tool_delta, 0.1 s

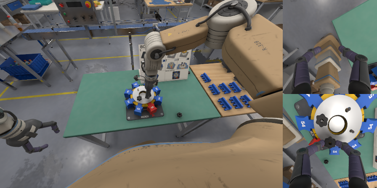R 47 480 338, 0 100 0, 28 0 96, 25, tips 0 -21 145, 0 21 146. L -410 466 84, 0 100 0, 29 0 96, 47, tips 0 32 146, 0 -32 146. Base. Head -17 54. Camera 618, 0 81 58, 100 0 0

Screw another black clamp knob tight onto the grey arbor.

R498501500500500500486t500522490i500468484 L500500500500500500501t500500500 E501500
